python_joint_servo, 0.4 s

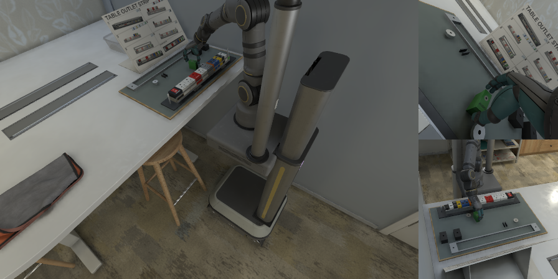R joints 23 4 -1 115 36 34 -58, 473 -111 1055, 0 0 -100, 99 15 0, 57, tips 13 5 104, 18 74 105, 4 74 105. Torso joints 585. Base. Camera -219 618 1607, 42 -48 -77, -80 -59 -6
arm.servo_j([0.403, 0.071, -0.019, 2.007, 0.623, 0.593, -1.016])
arm.gripper.move(0.057)
arm.move_thumb(0.013, 0.005, 0.104)
arm.move_index(0.018, 0.074, 0.105)
arm.move_middle(0.004, 0.074, 0.105)
torso.move(0.585)
base.move(0.000, 0.000, 0.000)

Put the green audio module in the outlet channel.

arm.servo_j([0.404, 0.074, -0.019, 2.010, 0.629, 0.588, -1.022])
arm.gripper.move(0.046)
arm.move_thumb(0.013, 0.011, 0.104)
arm.move_index(0.018, 0.068, 0.105)
arm.move_middle(0.004, 0.069, 0.105)
